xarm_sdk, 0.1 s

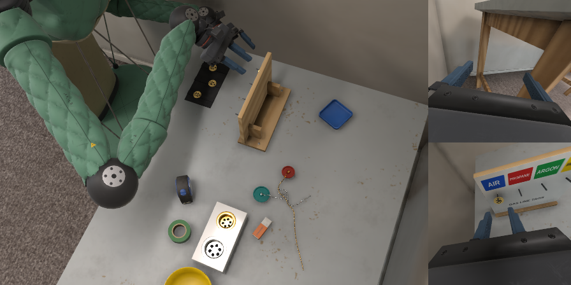R 647 -79 922, 81 -7 -59, -8 -100 0, 36. L 545 131 643, 83 -55 -7, -55 -83 3, 110. Camera 943 -805 2075, -23 36 -90, 94 33 -11
right.set_servo_cartesian([646.9, -79.5, 921.9, -179.7, -54.0, -5.0])
right.set_gripper_position(278)
left.set_servo_cartesian([545.4, 130.9, 643.1, 159.0, -85.5, -12.7])
left.set_gripper_position(850)

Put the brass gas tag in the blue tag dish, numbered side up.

right.set_servo_cartesian([669.9, -82.4, 914.8, -179.6, -54.1, -5.0])
left.set_servo_cartesian([545.4, 131.2, 643.1, 158.4, -85.6, -12.0])
